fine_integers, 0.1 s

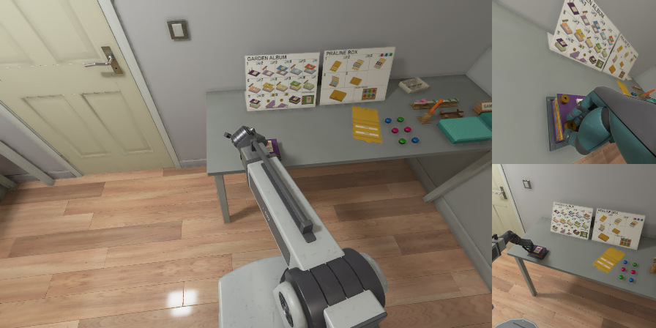R 653 48 59, 0 1 -100, 76 -65 -1, 12, tips 14 33 122, 23 60 122, 6 60 123, -8 28 64, -17 31 56. Base. Camera 25 163 864, 57 -7 -82, -12 -99 0
65264,4792,5932,-28451,-12992,-28,1212,1412,3294,12182,2349,5970,12232,596,6043,12298,-771,2827,6402,-1675,3090,5600,0,0,0

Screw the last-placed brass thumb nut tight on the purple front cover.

65302,4752,6039,-30866,-5605,-17,0,1720,4609,11777,2236,5514,12129,556,5315,12011,-789,2842,6239,-1632,3087,5674,10,0,1
